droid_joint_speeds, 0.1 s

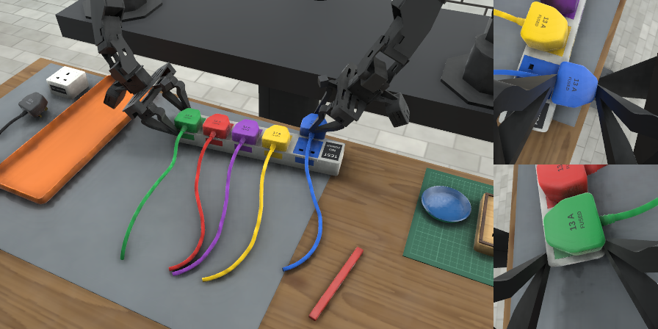R joints 36 36 101 58 39 75, 391 -91 791, -7 60 -79, 99 12 -1, 60. L joints 38 13 131 66 24 77, 313 175 823, 8 -54 -84, -99 -15 0, 47. Camera 997 360 1384, -64 -32 -70, -43 90 -2

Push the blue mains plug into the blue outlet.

[0.00, 0.00, 0.00, 0.00, 0.00, 0.00, 0.25, -0.23, 0.12, 0.24, 1.62, 0.36, -1.65, 0.30]
